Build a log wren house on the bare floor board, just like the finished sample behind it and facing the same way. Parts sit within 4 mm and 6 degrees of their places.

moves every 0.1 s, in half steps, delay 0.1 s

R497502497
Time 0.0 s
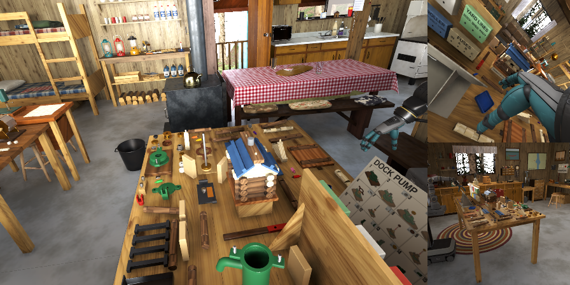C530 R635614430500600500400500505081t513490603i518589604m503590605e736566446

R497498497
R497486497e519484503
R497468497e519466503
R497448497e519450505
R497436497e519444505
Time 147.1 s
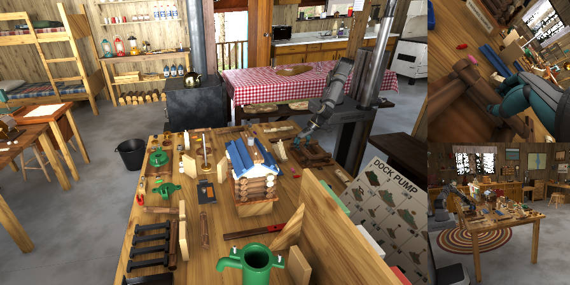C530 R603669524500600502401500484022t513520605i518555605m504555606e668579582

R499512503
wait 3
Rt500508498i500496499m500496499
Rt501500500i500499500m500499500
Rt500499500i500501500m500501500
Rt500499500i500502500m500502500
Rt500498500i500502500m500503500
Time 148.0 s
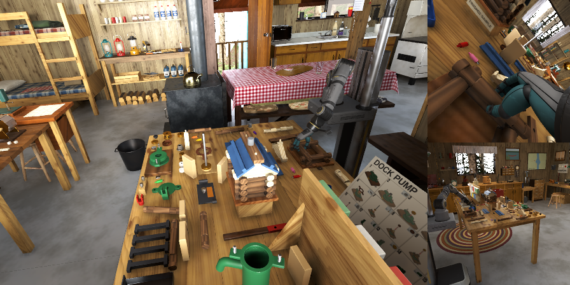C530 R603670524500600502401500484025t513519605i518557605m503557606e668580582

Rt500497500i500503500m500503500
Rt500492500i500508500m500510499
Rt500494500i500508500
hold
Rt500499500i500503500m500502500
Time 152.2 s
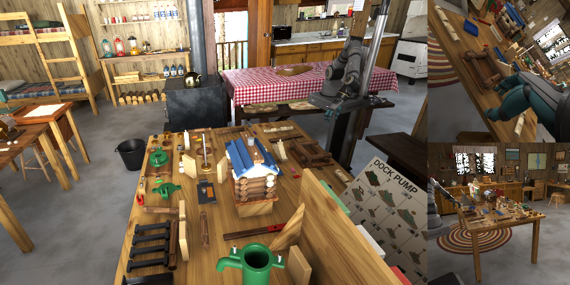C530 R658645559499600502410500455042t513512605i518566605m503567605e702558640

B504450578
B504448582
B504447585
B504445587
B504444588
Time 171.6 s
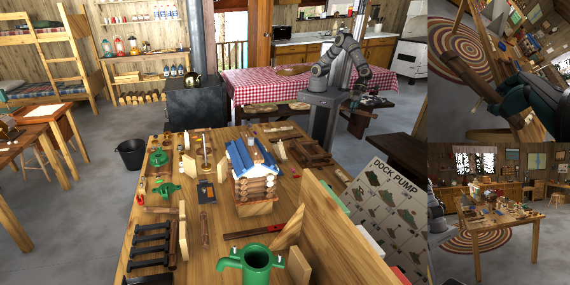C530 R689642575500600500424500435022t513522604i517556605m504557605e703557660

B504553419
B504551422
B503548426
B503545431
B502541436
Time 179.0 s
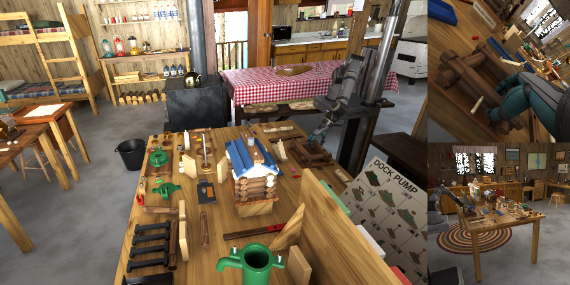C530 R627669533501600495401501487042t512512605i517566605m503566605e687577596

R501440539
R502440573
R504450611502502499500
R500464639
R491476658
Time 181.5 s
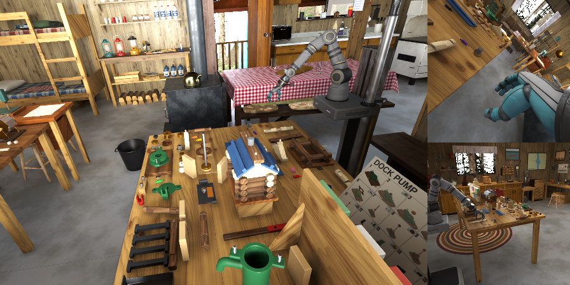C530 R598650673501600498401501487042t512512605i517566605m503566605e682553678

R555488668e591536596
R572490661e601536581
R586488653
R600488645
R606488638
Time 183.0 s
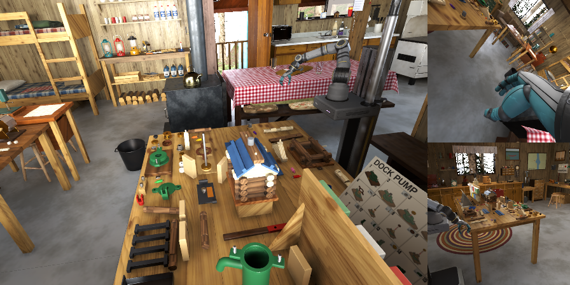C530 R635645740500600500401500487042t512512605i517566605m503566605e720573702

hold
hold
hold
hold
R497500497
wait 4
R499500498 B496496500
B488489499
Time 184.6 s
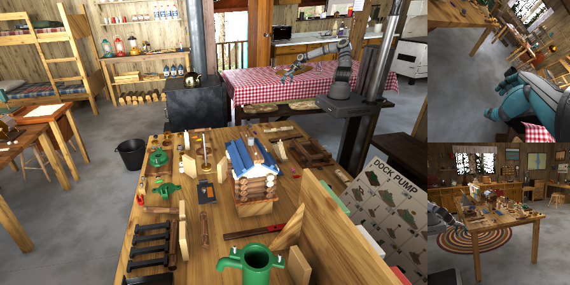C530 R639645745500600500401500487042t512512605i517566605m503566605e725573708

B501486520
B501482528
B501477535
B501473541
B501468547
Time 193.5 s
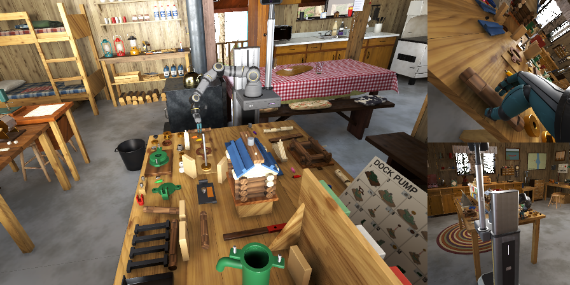C530 R459680617500600500512500401035t512516605i517563605m503563605e497599698

Rt500505500i500496500m500495500
Ri500496500m500495500
Rt500505500i500496500m500495500
Rt500500499i500496500m500499500
Ri500496500m500501500
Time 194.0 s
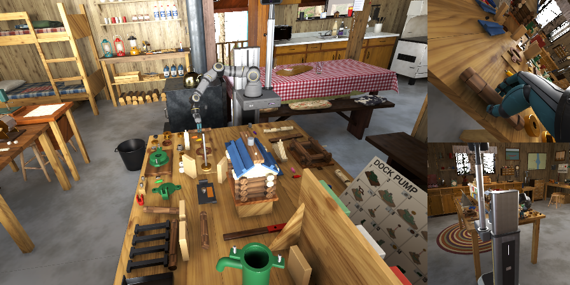C530 R459680617500600500512500401025t512520605i517558605m503557606e497599698

Rt500504499i500499500m500498499
Rt501511498i500497499m500496499
Rt502517496i500494498m500494498
R502496499t502517496i500491497
R502478499t501515496
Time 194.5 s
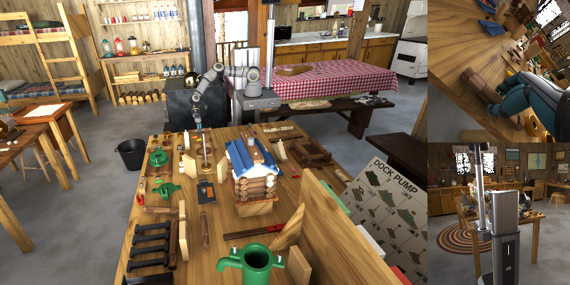C530 R459680617500600500512500401022t513522604i517557605m503557605e497599698

R500454500
R502424499
R505400496e515446515
R523382488
R545376479
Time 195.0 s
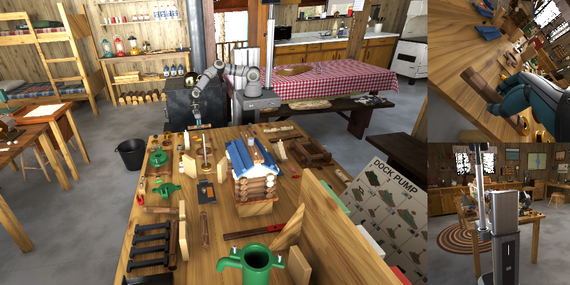C530 R459669617500600500512500401022t513522604i518557605m503557605e499591700

R583398461
R616428445
R641462432
R652484427
R655496426
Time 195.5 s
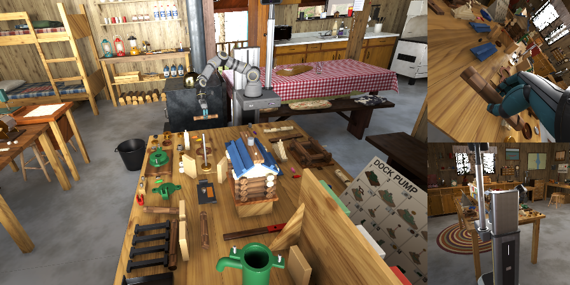C530 R481652607500600500512500401022t513522604i518557605m503557605e506575697

R657500425
R657500425
R657498425
R656498428
R656498428
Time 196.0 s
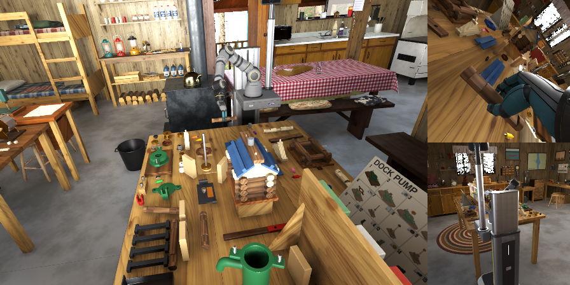C530 R508652594500600501512501401022t513522604i518557605m503557605e516564683

R655500426
R655498426
R657498425
R657496425
R659496424498498501500
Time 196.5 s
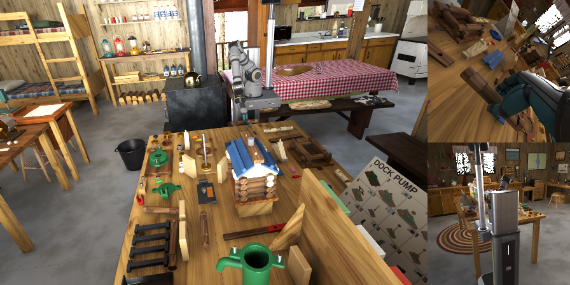C530 R538652579500600501512501401022t513522604i518557605m503557605e534558665

R657496425
R659496424
R660498426
R660498426
R658498427
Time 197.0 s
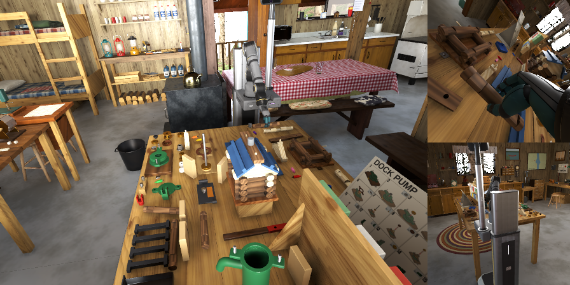C530 R572652563500600501513501401022t513522604i518557605m503557605e555561652

R658498427e591552449
R654498428
R647500432
R632504438
R613514448
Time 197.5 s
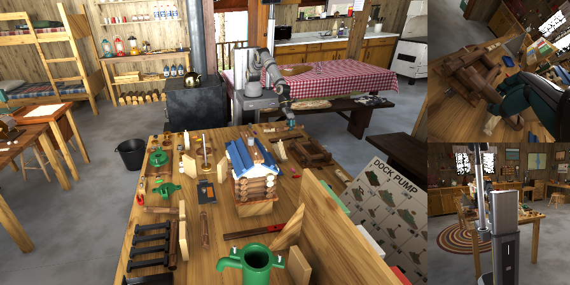C530 R601652548500600501513501401022t513522604i518557605m503557605e572573642

R591524457
R560532473
R532536484t500514497m501493498
R513528495
hold
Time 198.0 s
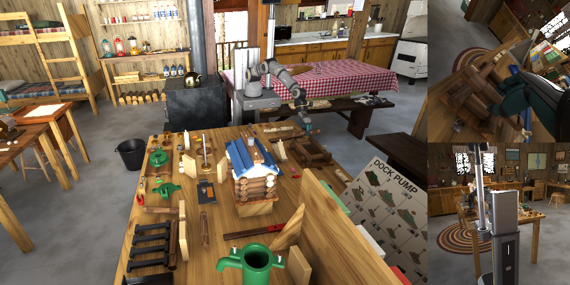C530 R614658543500600500513500401022t513522605i518556605m504557605e579585637

hold
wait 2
R497498499
hold
R497504499
R496514502
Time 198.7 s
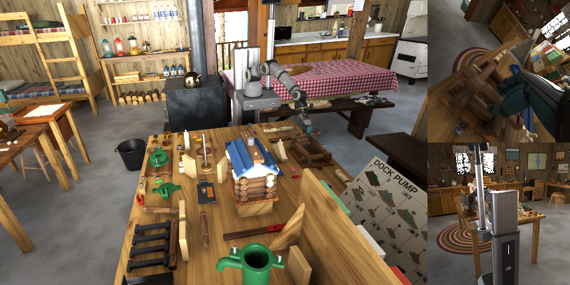C530 R614659543500600500513500401022t512522605i518556605m504557605e579585637

R496524502
R496528502501500502500
R496528502
R496526502
R497522499
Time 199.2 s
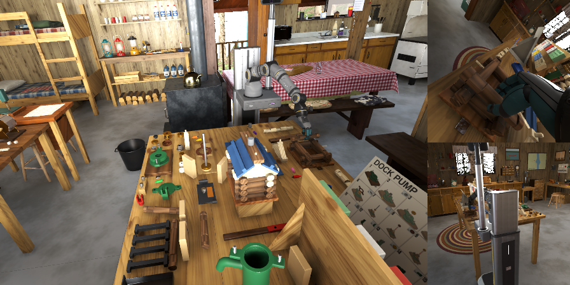C530 R613664543499600500513501401022t512522605i518556605m504557605e580588636

R497518499
R497512499
R498508501
Rt501515496m500494498
hold
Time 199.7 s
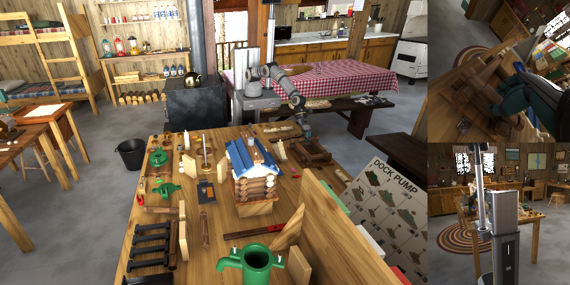C530 R613666543499600500513500401022t512521605i518556605m504556605e580589636

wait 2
Rt501512497i500494499m500496499
Rt500504499i500498499m500498499
Rt500499500i500501500m500501500
Rt500499500i500501500m500501500
Rt500498500i500502500m500502500
Rt500498500i500503500m500503500
Rt500494500i500506500m500506500
Rt500492500i500508501m500508500
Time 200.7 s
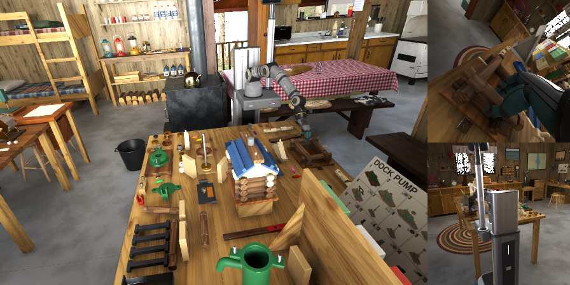C530 R613667543499600500513500401030t512518605i518560605m504561605e580589636

Rt500494500
Ri500503500
hold
hold
R498496501
R498478501
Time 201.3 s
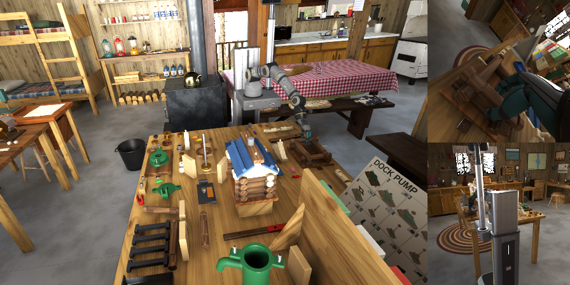C530 R613666543499600500513500401042t512512605i518566605m504567605e580589636

R493456503500502500500
R473440513499510498500
R446434527498520496500
R413446545500532494500
R384460560500542494500
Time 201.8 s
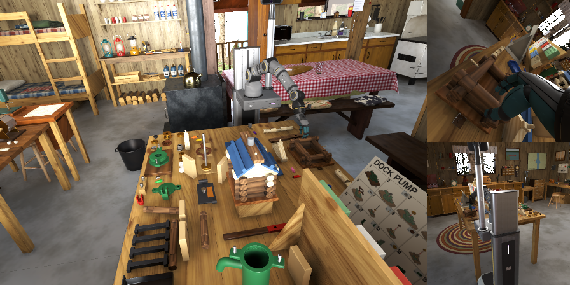C530 R607657546501600499505499400042t512512605i518566605m504567605e578578640

R363474571501550493500
R350482576501554491500
R344486579499558492500
R342488579499558492500
R342490579499558492500
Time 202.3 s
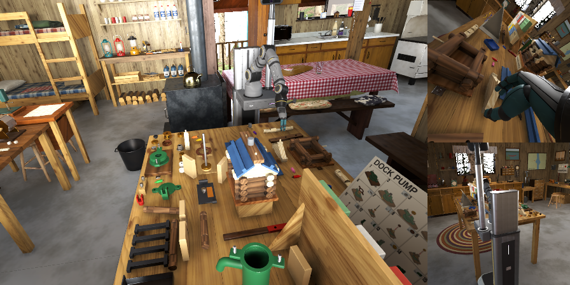C530 R577653562506600497466499406042t512512605i518566605m504567605e576562652

R342490579499558492500
R342490578497558493500
R341488576497558493500
R340488574495558493500
R339488572495558493500
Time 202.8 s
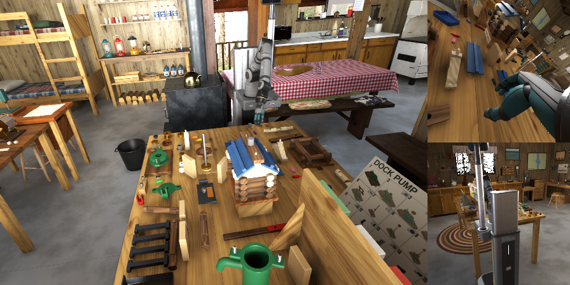C530 R549651575510599492436500423042t512512605i518566605m504567605e573555660

R340490569493558494500
R340490568493558494500
R339490566494558496500
R342490567494558496500
R343490570492556497500
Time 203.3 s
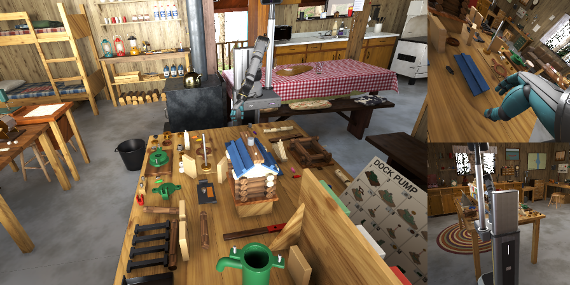C530 R518649589509598483411500454042t512512605i518566605m504567605e568553662

R345490576493556499500
R350488583493556499500
R358488586493554499500
R372490587493552499500
R385492583494546500500e462502498
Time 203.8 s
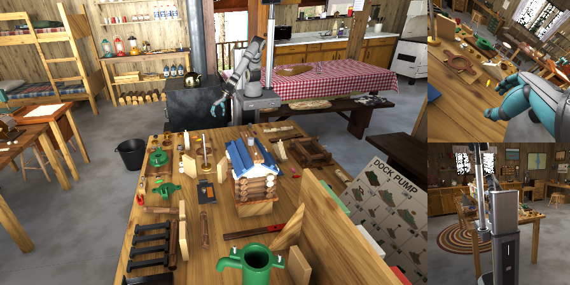C530 R489646604503597476401501489042t512512605i518566605m504567605e561553661

R403492573494540500500
R422494561496532500500
R447496540496522502500
R472498521498512501500
hold
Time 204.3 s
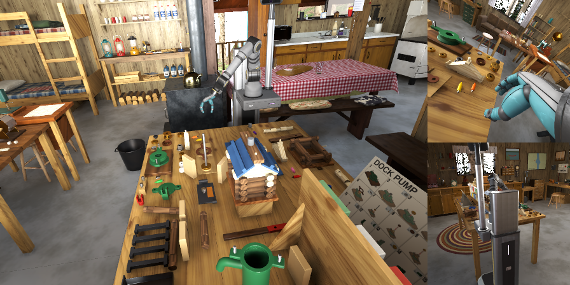C530 R474645616498596472400501510042t512512605i518566605m504567605e555554661

hold
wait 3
B500499500
B499495500
R500500500 B499488500
B498481500
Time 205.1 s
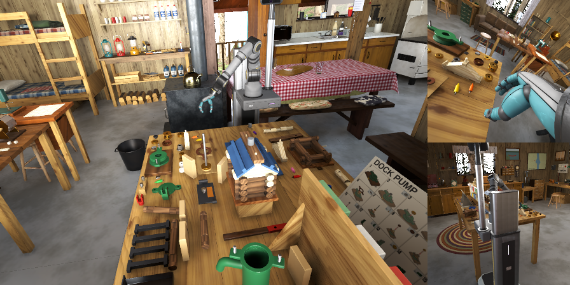C530 R472645616497596472401500511042t512512605i518566605m504567605e553554661

B497475500
B496470500
B496464500
B496458500
B495453500
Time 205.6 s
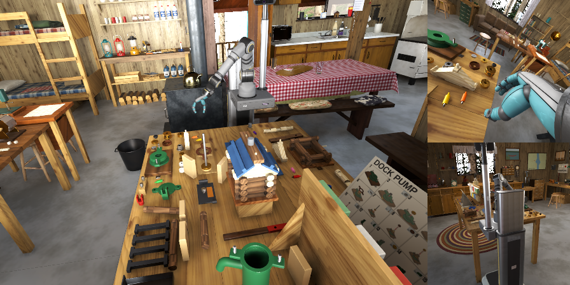C530 R456645616497596472401500511042t512512605i518566605m504567605e537554661

R497500499 B494448500
B493443500
B493439500
B493435500
B493432500
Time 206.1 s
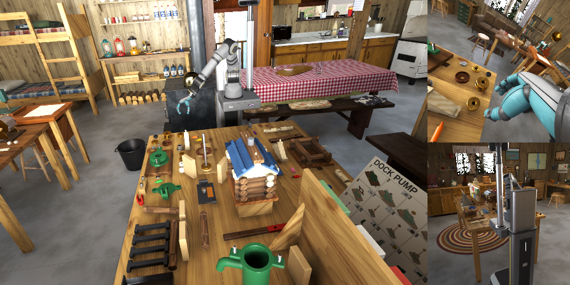C530 R426645615497596472401500511042t512512605i518566605m504567605e507554660

B492429500
B492426499
B491424499
B491423500
B491422500
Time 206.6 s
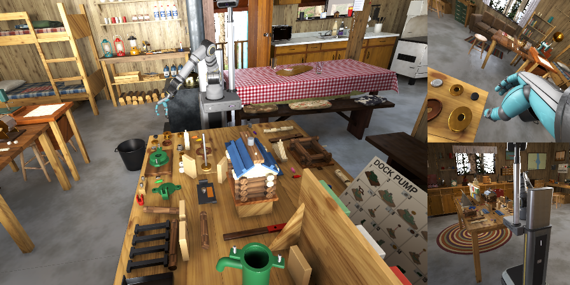C530 R392645615497596472401500511042t512512605i518566605m504567605e469554660

B492422500
B492422500
B491423500
B491424500
B492426500
